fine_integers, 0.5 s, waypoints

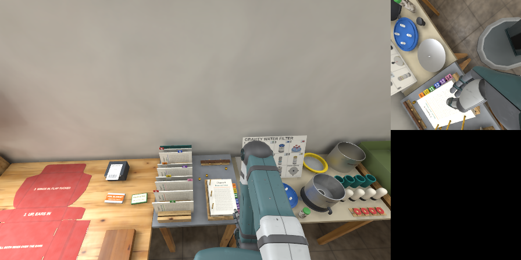R 376 30 119, 93 28 -25, -17 -26 -95, 12, tips 16 33 124, 21 60 125, 4 61 125. Base. Camera 21 185 1028, 71 11 -70, 15 -99 0
37599,2987,11912,-16766,9938,-10192,1241,1560,3308,12422,2140,6040,12537,430,6057,12477,0,0,0

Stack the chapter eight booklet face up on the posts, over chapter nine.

45839,7429,15528,-20402,3653,-9384,1232,1565,3293,12423,2137,6045,12536,433,6063,12474,5,0,14
